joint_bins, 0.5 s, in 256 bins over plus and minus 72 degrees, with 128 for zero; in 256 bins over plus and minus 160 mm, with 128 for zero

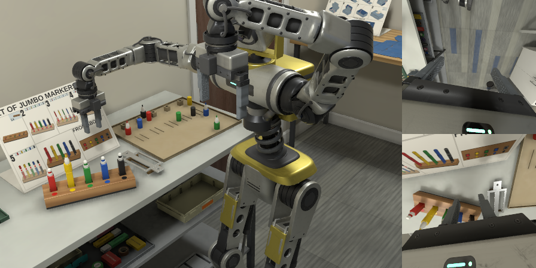R joints 38 85 -39 97 -95 90 87, 375 -484 170, 0 0 -100, -97 -24 0, 43. L joints -23 142 51 81 136 -108 33, 389 259 516, 0 0 -100, 0 100 0, 110. Torso joints 467. Base. Camera 971 969 935, -52 -71 -47, -79 61 -4

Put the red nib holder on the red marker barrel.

117 162 108 134 151 95 46 99 128 128 128 128 128 128 128 255 128 128 128 128
